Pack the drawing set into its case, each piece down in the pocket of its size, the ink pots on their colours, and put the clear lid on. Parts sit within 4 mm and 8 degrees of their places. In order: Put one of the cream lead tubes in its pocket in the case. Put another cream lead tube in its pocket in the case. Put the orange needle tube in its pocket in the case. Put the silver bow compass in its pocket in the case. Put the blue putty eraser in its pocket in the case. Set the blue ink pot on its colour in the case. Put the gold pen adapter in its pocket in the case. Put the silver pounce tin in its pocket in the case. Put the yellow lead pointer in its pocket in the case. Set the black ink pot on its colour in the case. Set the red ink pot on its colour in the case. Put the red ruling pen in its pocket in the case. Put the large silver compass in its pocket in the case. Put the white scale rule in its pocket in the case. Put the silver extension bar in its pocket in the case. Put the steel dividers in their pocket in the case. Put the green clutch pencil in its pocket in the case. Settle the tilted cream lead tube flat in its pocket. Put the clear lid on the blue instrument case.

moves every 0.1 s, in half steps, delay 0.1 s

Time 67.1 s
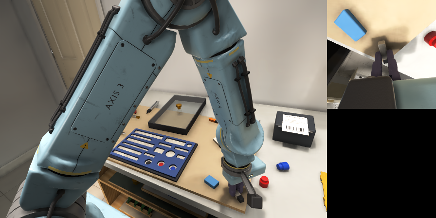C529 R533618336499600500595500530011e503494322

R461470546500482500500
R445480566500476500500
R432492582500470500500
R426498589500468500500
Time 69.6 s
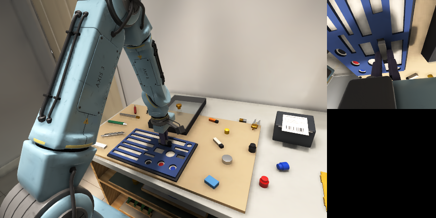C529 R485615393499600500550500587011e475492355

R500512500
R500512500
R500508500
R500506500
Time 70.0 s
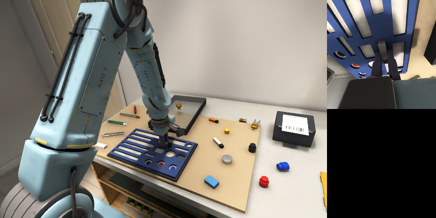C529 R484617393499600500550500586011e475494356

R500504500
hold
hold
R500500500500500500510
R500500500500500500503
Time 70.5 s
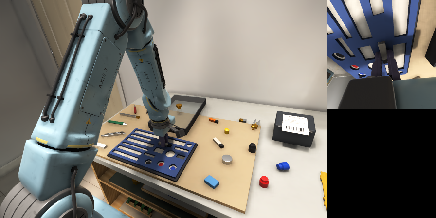C529 R484618393499600500550500586011e475494357

R500496500
R500490500
R504478498
R510466498500504500500
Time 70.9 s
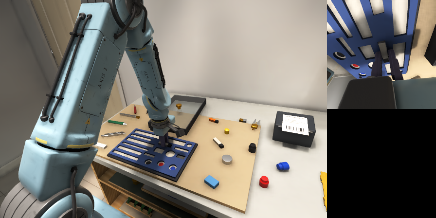C529 R484617393499600500550500586015e475494356

R532466498500514500500
R563478496500526500500
R595490494498536501505
R616496494498546501500
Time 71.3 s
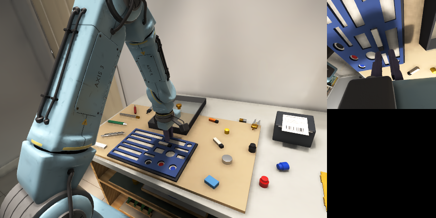C529 R492611392499600500559500581015e477491351

R629500493500550500500
R631502492500552500500
R622506491499548498500e546534507
R601516493499540498500e539536512
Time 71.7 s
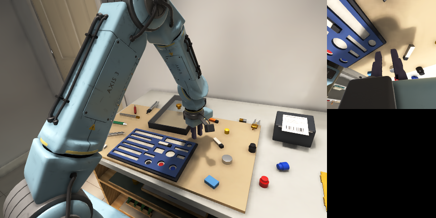C529 R519610391498600500584501554020e489496349

R572518497499530498500
R542516496500516500500
R517510500502506499500
hold
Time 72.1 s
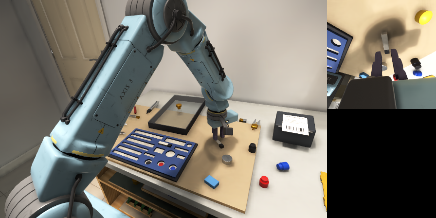C529 R535614390498600500594502533020e496503351

hold
hold
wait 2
R499504503
R498510505500502500500
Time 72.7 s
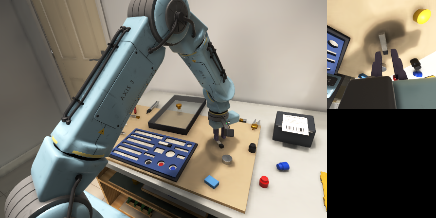C529 R536614390499600501595501532020e497503351

R497516508
R496520506
R497520503
R499516503
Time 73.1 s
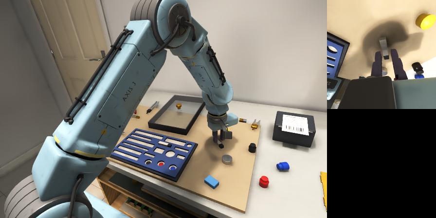C529 R535618391499600501595501531020e497505352

R499510503
hold
R500502500
R502502499500500500480
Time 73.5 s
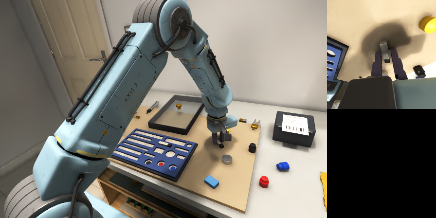C529 R535620391499600501595501531020e498507353

hold
R500500500
hold
hold
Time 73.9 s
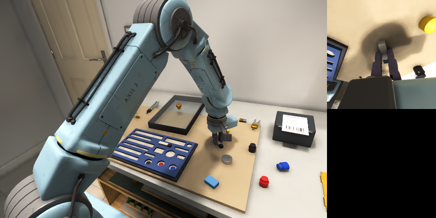C529 R535620391499600501595501531012e498507353

hold
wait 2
R500494500
R497488499
R483476496500492500500
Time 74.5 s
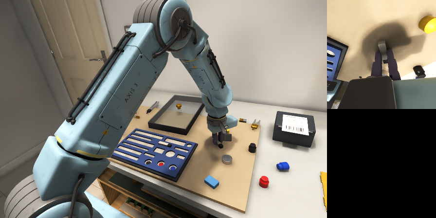C529 R535620391499600501595501531011e498507353

R467466494500480500500
R441470487500464500500
R417482482500450500500
R398492479500442500500
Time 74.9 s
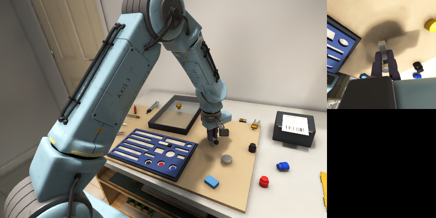C529 R528614390499600501589501546011e494500350

R394498478498438501500
R406504482498444501500
R427510485501456502500
R455510490501474502500
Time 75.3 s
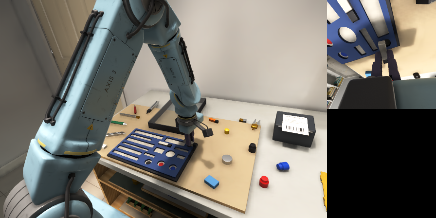C529 R507613385500600500561500579011e485493347

R479506496500488500500
hold
hold
R500502500501500502500
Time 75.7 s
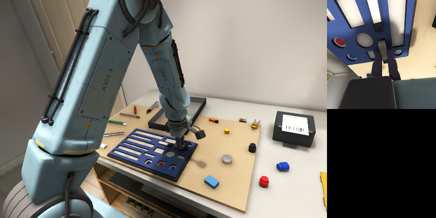C529 R500614384499600500550500586011e484492347

R500502500
R502500499500500500500
hold
hold
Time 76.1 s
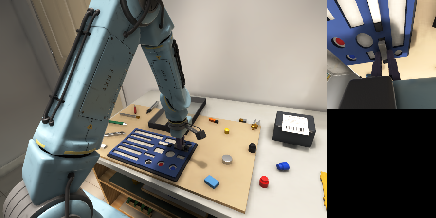C529 R500615384499600500550500587011e484492347

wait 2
R500502500499500498500
R500506500
R500510500
R500510500
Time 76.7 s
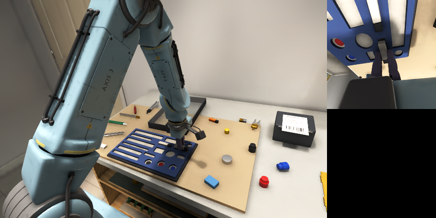C529 R500615384500600500550500587011e484493348

R500510500
R500510500
R500500500
hold
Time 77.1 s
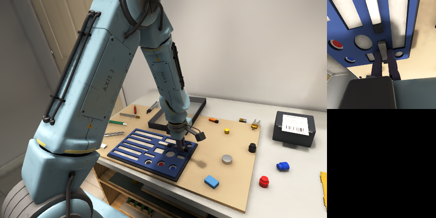C529 R500617384500600500550500587011e484494349

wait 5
R500502500
hold
R500502500
hold
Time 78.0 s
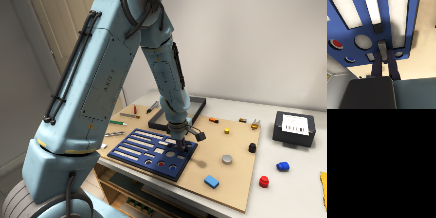C529 R500617384500600500550500587011e484494349

hold
R500500500
R500496500
R500494500501500502500
R498496501
R498500501501500502500
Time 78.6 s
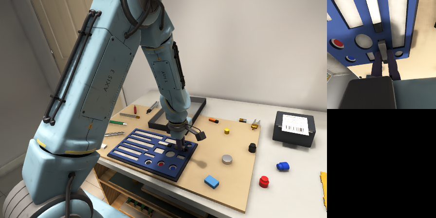C529 R500616384499600500550500587011e484493348

R498504501
R500506500
R500508500
R500508500
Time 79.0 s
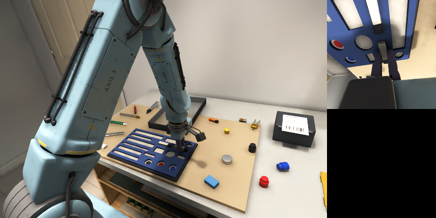C529 R500617384498600501550500587011e485494348

hold
R500502500
hold
hold
hold
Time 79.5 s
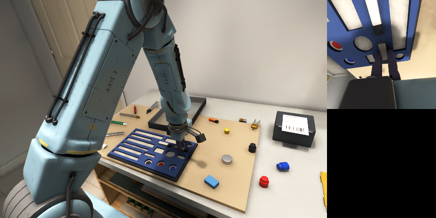C529 R500618384498600501550500587011e486494349

R500500500500500500510
R500500500500500500503
R500496500
R500490500
R501480502
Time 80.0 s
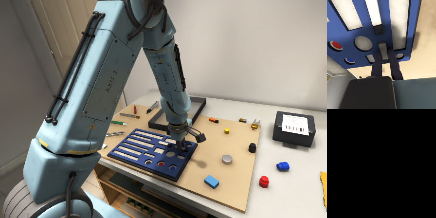C529 R500617384498600501550500587015e485494349

R505468507
R519468520500502500500
R540478540500506500500
R557492561500508500504
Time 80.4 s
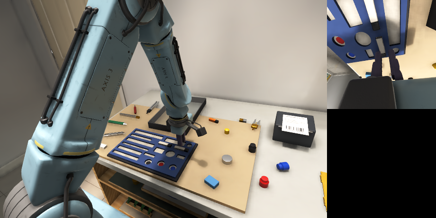C529 R502611386499600501551500586015e484492346

R573498578500512500500
R584500589499514498500
R587500592499512498500
R583500593499512498500
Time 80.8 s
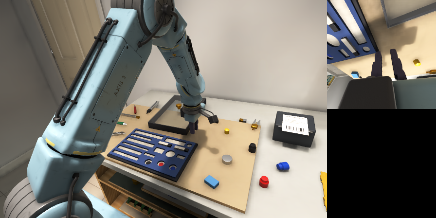C529 R517610402499600500558500582019e491500352

R581502588499512498500
R576506581500512500500
R565516570500510500500
R547520552501508497500
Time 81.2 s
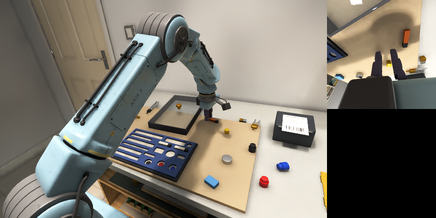C529 R535611421498600500565501576019e498516363

R525518531
R512510513
R504504505
R501502502500500500500
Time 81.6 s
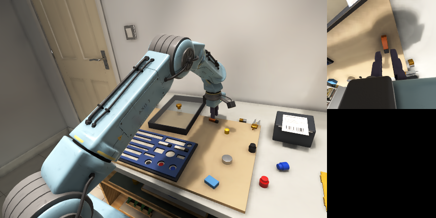C529 R542614429499600500568501573019e501527368

hold
hold
hold
R498504501
R497510503500502500500
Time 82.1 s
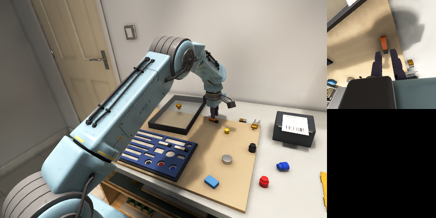C529 R542614429499600500568500573019e501527368

R498516505
R498518505500502500500
R499518503
R498516501
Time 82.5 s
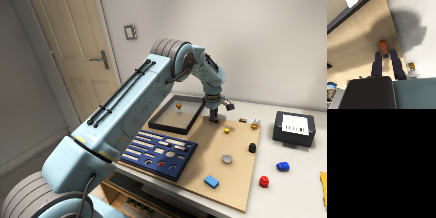C529 R541618430499600500569501572019e501529370

R500512500
R500506500
R500502500
R500500500500500500481
